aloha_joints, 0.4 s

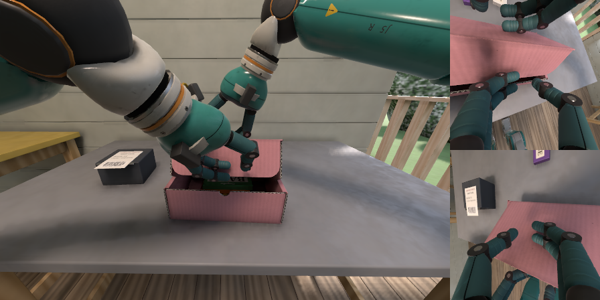R joints 74 36 -48 93 -110 77 -29, 536 11 165, 25 43 -87, 11 -90 -42, 22, tips 0 -20 145, 12 19 147, -12 19 146. L joints 61 42 -56 128 -144 73 -9, 434 -15 138, 52 -48 -71, -27 -88 40, 21, tips 0 20 145, 12 -17 146, -12 -20 146. Torso joints 475. Base. Head 0 22. Camera 201 0 266, 93 0 -37, 0 -100 0
[1.061, 0.736, -0.973, 2.242, -2.512, 1.279, -0.149, 0.17, 0.000, 0.020, 0.145, 0.012, -0.017, 0.146, -0.012, -0.020, 0.146, 1.297, 0.625, -0.832, 1.630, -1.921, 1.349, -0.500, 0.18, 0.000, -0.020, 0.145, 0.012, 0.019, 0.147, -0.012, 0.019, 0.146, 0.475, 0.000, 0.000, 0.000, 0.001, 0.384]

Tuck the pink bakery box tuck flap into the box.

[0.989, 0.718, -1.011, 2.232, -2.677, 1.237, -0.127, 0.20, 0.000, 0.020, 0.145, 0.012, -0.024, 0.148, -0.012, -0.019, 0.146, 1.256, 0.636, -0.847, 1.701, -1.975, 1.324, -0.444, 0.18, 0.000, -0.020, 0.145, 0.012, 0.020, 0.147, -0.012, 0.019, 0.147, 0.475, 0.000, 0.000, 0.000, 0.001, 0.384]
